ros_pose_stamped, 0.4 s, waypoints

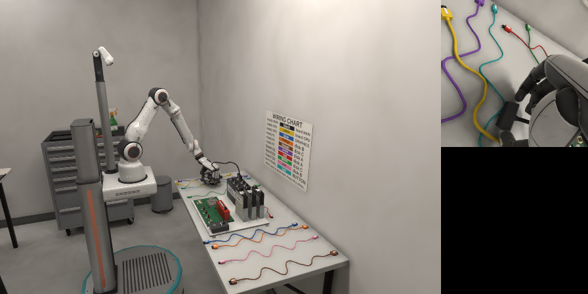R 568 56 21, -9 -10 -99, 86 -50 -3, 37, tips 21 26 167, 21 108 168, 9 62 105, -14 57 94, -31 55 85. Base. Camera 38 -1599 814, 33 90 -29, 94 -34 -1
pose: {position: {x: 0.5680, y: 0.0564, z: 0.0212}, orientation: {x: 0.864, y: 0.499, z: -0.064, w: 0.022}}
gripper: {position: 0.0373}
thumb: {thumb_x: 0.0208, thumb_y: 0.0260, thumb_z: 0.1668}
index: {index_x: 0.0214, index_y: 0.1078, index_z: 0.1677}
middle: {middle_x: 0.0086, middle_y: 0.0615, middle_z: 0.1050}
ring: {ring_x: -0.0138, ring_y: 0.0569, ring_z: 0.0940}
little: {little_x: -0.0306, little_y: 0.0553, little_z: 0.0847}
base: {forward: 0.0000, left: 0.0000, turn_left: 0.000}

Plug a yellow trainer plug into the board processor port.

pose: {position: {x: 0.5682, y: 0.0581, z: 0.0112}, orientation: {x: 0.876, y: 0.477, z: -0.065, w: 0.020}}
gripper: {position: 0.0293}
thumb: {thumb_x: 0.0231, thumb_y: 0.0314, thumb_z: 0.1558}
index: {index_x: 0.0230, index_y: 0.1004, index_z: 0.1570}
middle: {middle_x: 0.0086, middle_y: 0.0615, middle_z: 0.1052}
ring: {ring_x: -0.0138, ring_y: 0.0569, ring_z: 0.0941}
little: {little_x: -0.0303, little_y: 0.0552, little_z: 0.0847}
base: {forward: -0.0001, left: 0.0000, turn_left: 0.000}
